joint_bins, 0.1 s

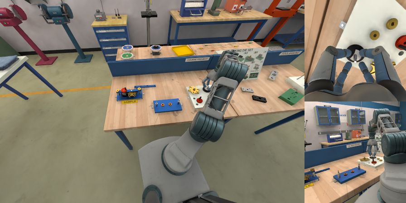R joints 63 -20 45 66 0 69 -110, 495 -483 61, 0 0 -100, 39 92 0, 38, tips 0 -29 157, 29 0 157, 0 29 157, -28 0 157. Torso joints 580. Base. Camera 12 144 683, 58 -15 -80, -25 -97 0

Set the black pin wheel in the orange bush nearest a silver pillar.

128 128 129 128 128 127 128 61 128 128 128 128 128 128 128 128 128 128 128 128 128 128 128 128
